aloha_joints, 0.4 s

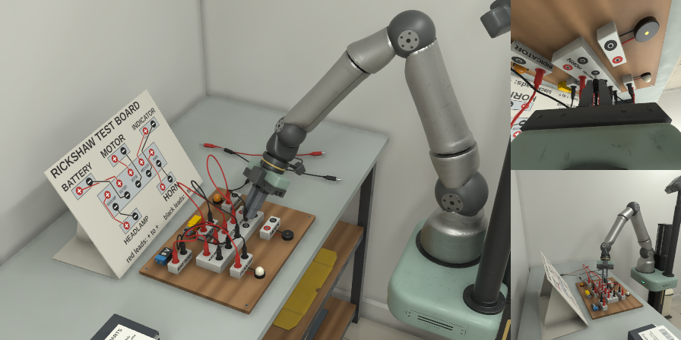R joints 9 20 19 124 57 28 -106, 499 171 73, 25 53 -81, -91 42 0, 10. Torso joints 440. Camera -100 1265 1048, 39 -73 -56, -89 -46 -2
[0.154, 0.343, 0.323, 2.162, 0.989, 0.495, -1.856, 0.09, 0.440]

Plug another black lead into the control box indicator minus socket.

[0.162, 0.362, 0.334, 2.166, 1.009, 0.477, -1.886, 0.00, 0.440]
